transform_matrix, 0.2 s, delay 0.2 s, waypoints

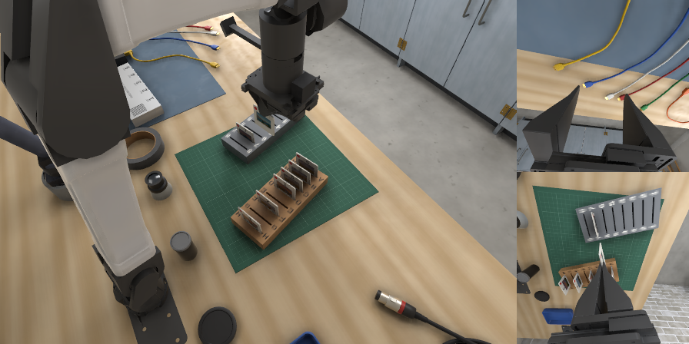R 367 -162 954, -1 5 -100, 96 28 0, 1. L 397 295 926, -1 2 -100, 1 100 2, 75. Camera 190 -535 1340, 22 55 -81, 87 -48 -9
right matrix: -0.284 0.959 -0.009 0.367 0.957 0.284 0.049 -0.162 0.050 0.005 -0.999 0.954; gripper: 0.001
left matrix: -1.000 0.006 -0.006 0.397 0.006 1.000 0.017 0.295 0.006 0.017 -1.000 0.926; gripper: 0.075

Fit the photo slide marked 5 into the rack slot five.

right matrix: -0.280 0.960 -0.010 0.386 0.957 0.280 0.076 -0.103 0.075 0.012 -0.997 0.933; gripper: 0.000
left matrix: -1.000 0.006 -0.006 0.397 0.006 1.000 0.017 0.295 0.007 0.017 -1.000 0.926
